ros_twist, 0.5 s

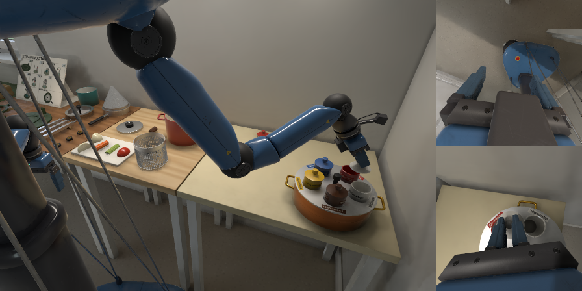R 279 -798 175, 2 -58 -82, -100 -2 -2, 16. L 231 248 63, 0 0 -100, 0 -100 0, 94. Base. Camera -376 -369 627, 85 4 -53, 5 -100 1

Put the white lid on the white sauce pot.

right_twist: {linear: {x: -0.101, y: 0.020, z: -0.026}, angular: {x: 0.00, y: 0.00, z: -0.13}}
right_gripper: {position: 0.008}
left_twist: {linear: {x: 0.000, y: 0.000, z: 0.000}, angular: {x: 0.00, y: 0.00, z: 0.00}}
left_gripper: {position: 0.094}
cmd_vel: {linear: {x: 0.000, y: 0.000}, angular: {z: 0.000}}
